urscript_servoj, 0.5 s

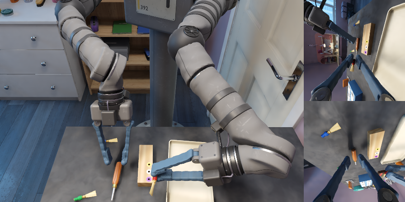R joints 86 -8 -89 55 -131 78 -161, 676 179 51, 38 24 -89, -43 90 6, 28. L joints 88 -3 104 64 70 155 78, 676 308 86, 33 -83 -45, -12 44 -89, 7. Camera 935 428 609, -63 -34 -70, -47 88 0
servoj([1.5079, -0.1341, -1.5496, 0.9553, -2.2792, 1.3674, -2.8106]) # right
rq_move(197) # right
servoj([1.5297, -0.0604, 1.8215, 1.1130, 1.2236, 2.7034, 1.3626]) # left
rq_move(241) # left

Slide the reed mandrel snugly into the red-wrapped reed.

servoj([1.4664, -0.1589, -1.5616, 0.8986, -2.2832, 1.3193, -2.8164]) # right
servoj([1.5292, -0.0614, 1.8188, 1.1130, 1.2250, 2.7028, 1.3638]) # left
rq_move(243) # left
